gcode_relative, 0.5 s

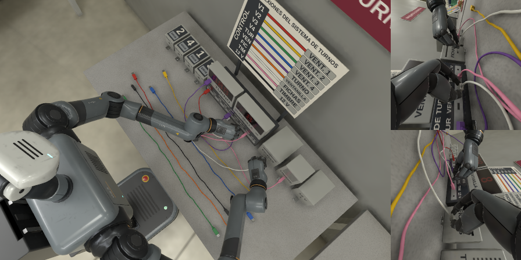R 643 -263 870, 70 -1 -72, 28 93 26, 1, tips 15 35 122, 25 61 124, 6 45 63, -14 43 57. L 650 -75 869, 70 0 -71, -26 93 -26, 3, tips 14 -33 124, 25 -60 125, 6 -45 64, -14 -42 57. Base. Camera 289 -247 1982, 18 24 -95, 80 -60 0

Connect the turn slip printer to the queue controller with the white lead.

T1 G91 G1 X2.7 Y1.1 Z-0.9 A0.0 B0.0 C0.0 S0.0
T2 G91 G1 X3.4 Y-1.4 Z-0.8 A0.0 B0.0 C0.0 S0.0
